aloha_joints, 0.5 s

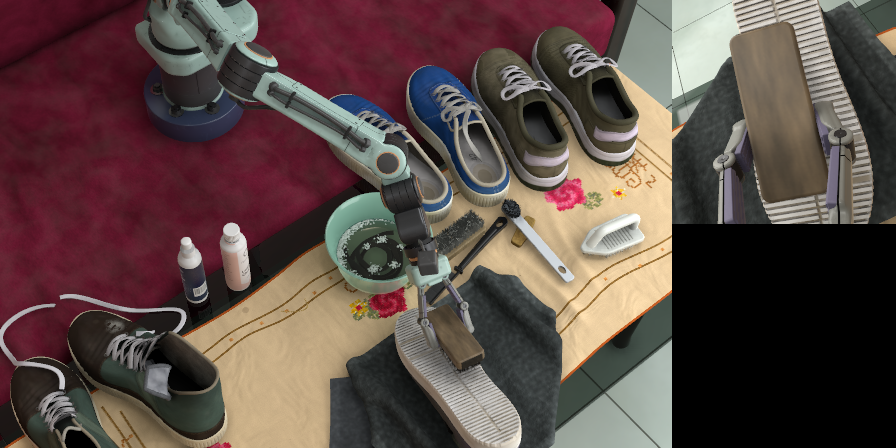R joints 16 72 53 61 41 -10 155, 651 0 133, 74 -16 -65, -22 -98 -2, 41. Camera 1095 -542 1412, -44 34 -83, 61 79 0
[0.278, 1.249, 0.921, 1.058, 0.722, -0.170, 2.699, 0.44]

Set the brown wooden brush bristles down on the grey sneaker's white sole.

[0.283, 1.282, 0.902, 1.026, 0.686, -0.172, 2.676, 0.34]
